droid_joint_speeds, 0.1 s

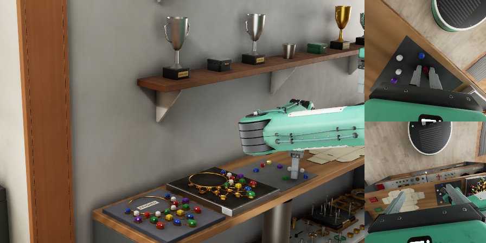R joints 111 41 -82 126 -64 98 -93, 402 -136 313, 0 0 -100, 0 100 0, 110. L joints 75 18 -89 94 75 -87 106, 560 4 18, 1 0 -100, -50 86 0, 21. Torso joints 591. Camera -387 1483 671, 68 -68 -27, -71 -71 2

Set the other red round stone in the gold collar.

[0.00, 0.00, 0.00, 0.00, 0.00, 0.00, 0.00, 0.00, 0.00, 0.00, 0.00, 0.00, 0.00, 0.00, 0.00, 1.00, 0.000]
